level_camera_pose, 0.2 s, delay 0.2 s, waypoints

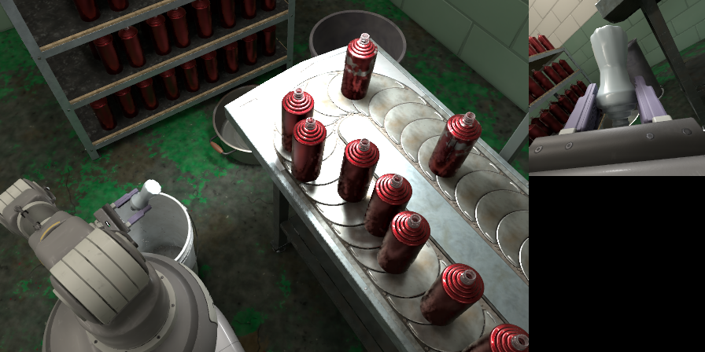R -371 1136 650, 76 -11 64, 63 40 -67, 48. Camera 1717, -2 84 54, 100 2 0
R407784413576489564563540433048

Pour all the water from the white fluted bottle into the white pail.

R407784413574486565566534433038
